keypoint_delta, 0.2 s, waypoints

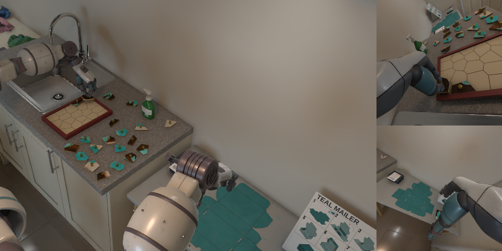R 160 931 729, 0 100 0, 71 0 70, 119, tips 21 -14 152, 30 130 154, 6 130 155. L -424 1307 1669, 1 100 0, -92 1 39, 0, tips 21 -44 153, 24 -72 155, 9 -55 86. Base. Camera 2286, 6 66 74, 100 -10 0

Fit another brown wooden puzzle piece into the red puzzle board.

R500500500t500500500i500500500 L500505501497500500497500500t500496499i501504499m500500500 B500500500
